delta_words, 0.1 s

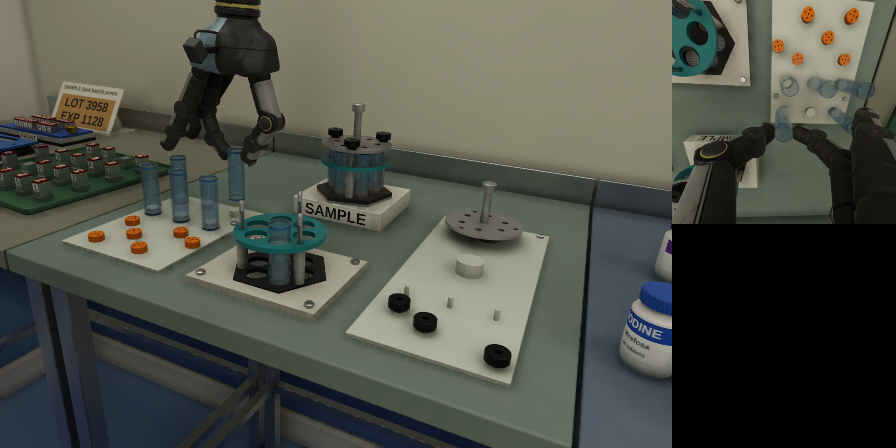R -137 179 727, -4 100 2, -90 -5 44, 19, tips 0 -23 175, 30 99 176, 0 20 177, -30 107 171. Camera 295, 2 37 93, 100 -4 0

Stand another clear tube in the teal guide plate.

R right 21 up 25 near 34 tipaway 0 close 14t500511496i500509495m500484494r500499500
